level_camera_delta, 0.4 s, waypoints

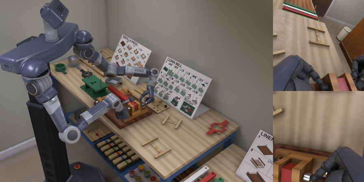R -53 1065 1414, 11 39 92, 31 86 -40, 0, tips 14 38 123, 19 49 125, 6 44 69, -10 41 61, -21 40 55. L 38 1061 1487, -76 50 -41, -59 -26 77, 4, tips 15 -34 124, 17 -61 125, 7 -45 62, -10 -43 56, -22 -42 51. Base. Camera 1172, 1 54 84, 100 -1 0

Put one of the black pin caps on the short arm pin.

R500500501t501504499i500502500m500500500r500500500l500500500 L499500500500500500503t500503500i499497500m500500500r500501500l501501500 B500500500
